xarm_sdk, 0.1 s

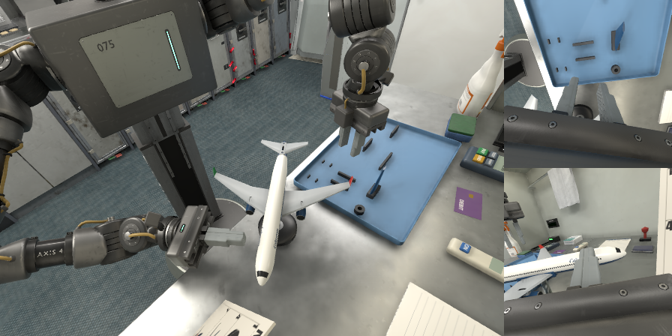R 570 -44 145, 72 68 11, 69 -73 0, 0. L 544 283 160, 0 -1 -100, 99 -16 0, 30. Base. Camera 807 -120 574, -61 33 -72, 57 81 -11
right.set_servo_cartesian([570.0, -43.7, 144.6, 0.7, -83.7, -137.3])
right.set_gripper_position(0)
left.set_servo_cartesian([543.9, 282.6, 160.2, -179.8, 0.4, 80.9])
left.set_gripper_position(230)
base.move(0.0, 0.0, 0.0)

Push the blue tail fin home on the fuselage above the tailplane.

right.set_servo_cartesian([600.0, -31.3, 153.5, 1.3, -84.4, -138.1])
left.set_servo_cartesian([583.4, 315.9, 125.0, -180.3, -0.1, 93.9])
